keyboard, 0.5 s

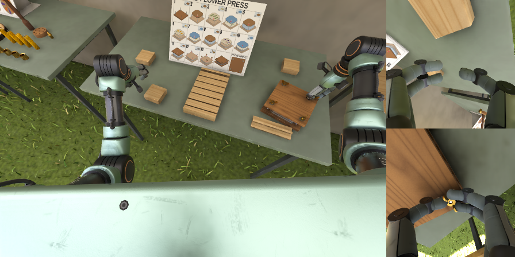R 530 554 430, -1 100 -1, 91 1 41, 4, tips 0 -13 128, 12 3 130, -12 14 130. L -251 527 510, -1 82 58, -80 34 -49, 24, tips 0 22 129, 12 -20 131, -12 -20 130. Base. Camera 613, 0 89 45, 100 0 0

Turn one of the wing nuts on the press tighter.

R> s1 e12 x4 middle 0 0 -2
